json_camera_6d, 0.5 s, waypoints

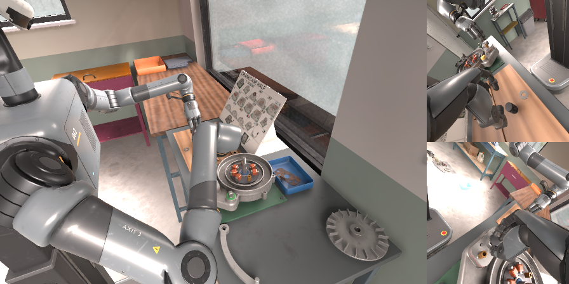R -19 107 823, 9 82 57, -60 -41 69, 21, tips 17 28 124, 25 66 125, 6 65 125, -13 40 66. L -103 -61 1138, 7 81 58, -36 -53 77, 21, tips 17 -20 108, 26 -72 109, 6 -44 75, -13 -40 67. Base. Camera 702, -8 -81 -58
{"right": {"position": [-0.019, 0.107, 0.823], "rotation": [-0.798, 0.401, -0.449, -0.595, -0.413, 0.689], "gripper": 0.021, "thumb": [0.017, 0.028, 0.124], "index": [0.025, 0.066, 0.125], "middle": [0.006, 0.065, 0.125], "ring": [-0.013, 0.040, 0.066]}, "left": {"position": [-0.103, -0.061, 1.138], "rotation": [-0.932, 0.261, -0.251, -0.356, -0.527, 0.772], "gripper": 0.021, "thumb": [0.017, -0.020, 0.108], "index": [0.026, -0.072, 0.109], "middle": [0.006, -0.044, 0.075], "ring": [-0.013, -0.040, 0.067]}, "base": [0.000, 0.000, 0.000]}

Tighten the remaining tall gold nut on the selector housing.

{"right": {"position": [-0.009, 0.123, 0.803], "rotation": [-0.330, 0.559, -0.761, -0.940, -0.121, 0.320], "gripper": 0.021, "thumb": [0.016, 0.028, 0.124], "index": [0.025, 0.066, 0.125], "middle": [0.006, 0.065, 0.125], "ring": [-0.013, 0.040, 0.066]}, "left": {"position": [-0.103, -0.061, 1.138], "rotation": [-0.932, 0.261, -0.251, -0.355, -0.527, 0.772], "gripper": 0.021, "thumb": [0.017, -0.020, 0.108], "index": [0.026, -0.072, 0.109], "middle": [0.006, -0.044, 0.074], "ring": [-0.013, -0.040, 0.066]}, "base": [0.000, 0.000, 0.000]}
